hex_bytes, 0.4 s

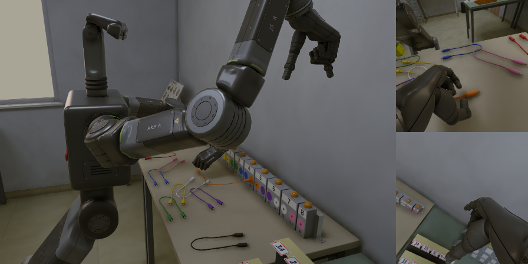R 250 82 699, 0 100 0, 94 0 33, 72, tips 15 -12 123, 15 106 124, 6 44 74, -10 40 66, -21 39 60. L 23 612 1386, -20 88 42, 89 -1 45, 12, tips 18 -27 106, 17 -66 107, 6 -43 74, -10 -40 66, -21 -39 60. Base. Camera 652, 0 30 95, 100 -1 0

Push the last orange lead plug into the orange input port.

7FC7FE80080080080040A8008008008008008008008008008008008008008008007E880086B7C67FF8A1DE7800800800800800800800800800800800800800800800800800800
